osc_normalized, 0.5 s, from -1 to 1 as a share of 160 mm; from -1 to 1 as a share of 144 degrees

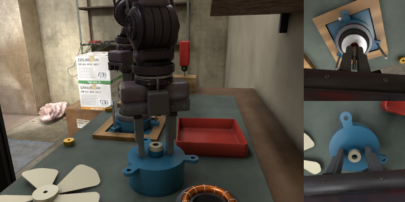R 571 -220 926, 0 0 -100, 92 38 0, 42. L 459 3 962, 0 1 -100, -41 -91 -1, 9. Base. Camera 656 -604 1131, -22 93 -29, 98 22 -3

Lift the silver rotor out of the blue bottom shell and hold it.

[-0.012, 0.027, 0.166, 0.004, 0.002, -0.009, -0.48, 0.002, 0.000, 0.170, 0.000, 0.000, 0.000, 1.00, 0.000, 0.000, 0.000]
